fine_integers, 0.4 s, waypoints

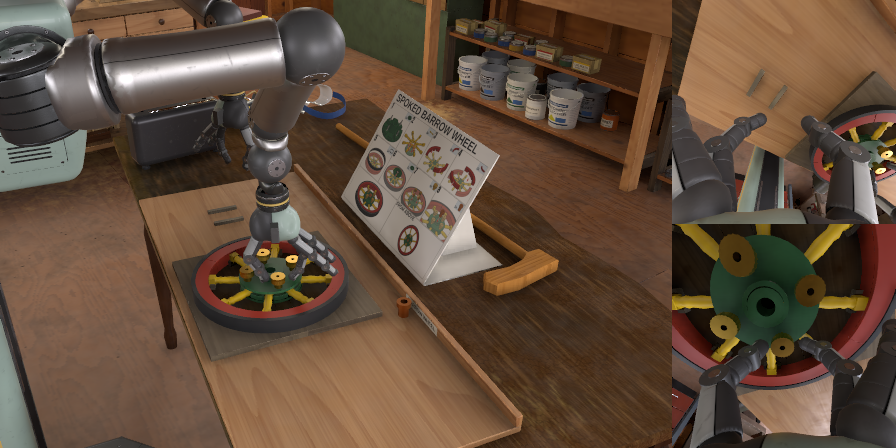R 426 -92 840, 2 -2 -100, 95 -31 2, 35, tips 0 -27 145, 23 102 129, 0 26 147, -23 102 130. L 453 258 925, 0 -1 -100, 50 -86 1, 40, tips 0 29 145, 23 -103 129, 0 -28 146, -23 -103 129. Base. Camera 84 -1168 1587, 34 80 -49, 92 -40 0
42585,-9160,83966,25214,18328,67,3525,0,-2729,14451,2303,10229,12908,0,2566,14658,-2303,10215,12960,45258,25838,92489,30249,8195,-106,3973,0,2938,14463,2303,-10264,12892,0,-2805,14644,-2303,-10272,12865,0,0,0

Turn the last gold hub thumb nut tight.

42550,-9108,84011,25323,18125,162,3168,0,-2479,14451,2303,10233,12903,0,2216,14658,-2303,10177,12993,45276,25843,92490,30259,8200,-98,4024,0,2953,14457,2303,-10272,12882,0,-2797,14625,-2303,-10298,12816,-7,3,-1
